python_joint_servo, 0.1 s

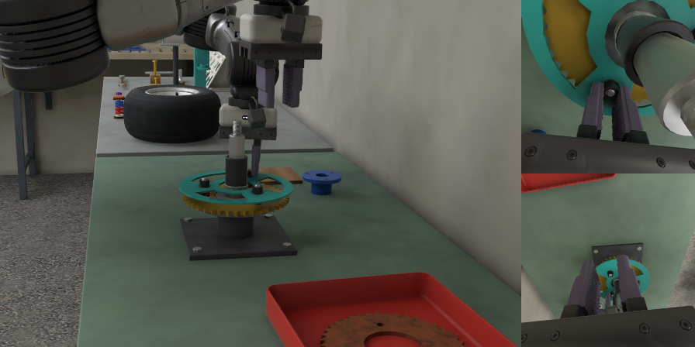R joints 83 58 -71 105 90 -104 -58, 504 -334 271, 0 0 -100, -97 -24 0, 23. L joints 82 7 -96 89 83 -79 -13, 479 -79 109, -1 -7 -100, -99 11 0, 14. Torso joints 372. Base. Camera 419 -1238 418, 7 96 -27, 100 -6 3
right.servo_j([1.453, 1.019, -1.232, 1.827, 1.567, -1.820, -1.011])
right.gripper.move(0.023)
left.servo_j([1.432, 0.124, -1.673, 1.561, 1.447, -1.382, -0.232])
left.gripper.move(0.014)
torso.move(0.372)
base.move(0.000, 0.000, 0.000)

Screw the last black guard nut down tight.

right.servo_j([1.456, 1.019, -1.230, 1.827, 1.569, -1.823, -1.011])
left.servo_j([1.451, 0.104, -1.690, 1.510, 1.505, -1.379, -0.750])
left.gripper.move(0.007)
torso.move(0.371)
